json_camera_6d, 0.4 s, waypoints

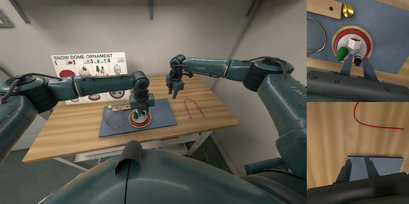R 117 -46 637, 0 67 74, 42 67 -61, 36. L -53 61 547, 0 69 73, 98 -12 12, 28. Base. Camera 512, 0 -68 -73
{"right": {"position": [0.117, -0.046, 0.637], "rotation": [0.908, -0.311, 0.282, 0.419, 0.670, -0.612], "gripper": 0.036}, "left": {"position": [-0.053, 0.061, 0.547], "rotation": [-0.173, -0.718, 0.675, 0.985, -0.123, 0.122], "gripper": 0.028}, "base": [0.000, 0.000, 0.000]}

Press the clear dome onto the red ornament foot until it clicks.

{"right": {"position": [0.118, -0.046, 0.637], "rotation": [0.906, -0.315, 0.283, 0.423, 0.669, -0.611], "gripper": 0.036}, "left": {"position": [-0.053, 0.054, 0.540], "rotation": [-0.172, -0.720, 0.672, 0.985, -0.127, 0.117], "gripper": 0.028}, "base": [0.000, 0.000, 0.000]}
